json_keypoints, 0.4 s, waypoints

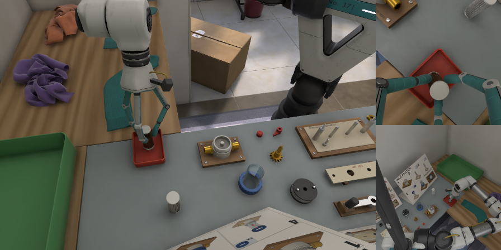R 519 -287 67, 24 17 -96, 88 -44 14, 25, tips 0 -19 199, 15 8 199, -18 10 199. Camera 741 29 593, -48 -37 -80, -60 80 -1
{"arm": {"points": [490.1, -307.2, 182.1, 499.1, -276.8, 64.2, 538.8, -296.8, 70.7], "thumb": [0.0, -19.3, 198.6], "index": [14.6, 8.5, 198.8], "middle": [-17.7, 10.2, 199.2]}}

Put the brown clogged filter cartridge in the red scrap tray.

{"arm": {"points": [497.3, -300.6, 168.0, 504.8, -280.4, 48.9, 532.3, -293.8, 52.3], "thumb": [0.0, -18.9, 198.6], "middle": [-16.7, 8.7, 198.7]}}
